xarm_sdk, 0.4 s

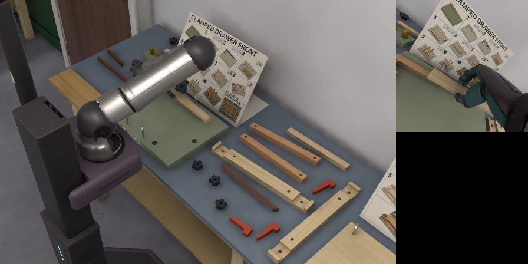R 508 191 119, 19 -1 -98, 98 -3 19, 20, tips 16 28 124, 24 63 125, 7 64 125, -10 42 56, -22 42 51. Base. Camera -436 -1008 1440, 46 53 -71, 75 -66 0
arm.set_servo_cartesian([508.4, 190.9, 118.6, 169.2, 0.2, 88.3])
arm.set_gripper_position(180)
arm.move_thumb(15.5, 28.1, 124.1)
arm.move_index(24.3, 63.0, 125.4)
arm.move_middle(6.7, 64.0, 124.5)
arm.move_ring(-10.3, 42.4, 55.9)
arm.move_little(-21.8, 42.0, 51.1)
base.move(0.0, 0.0, 0.0)

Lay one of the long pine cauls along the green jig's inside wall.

arm.set_servo_cartesian([491.0, 255.4, 81.1, 169.2, 0.2, 88.3])
arm.set_gripper_position(49)
arm.move_thumb(17.4, 45.2, 119.0)
arm.move_index(22.3, 54.1, 122.6)
arm.move_middle(6.2, 58.4, 122.2)
arm.move_ring(-10.0, 41.9, 56.2)
arm.move_little(-21.0, 41.1, 51.6)
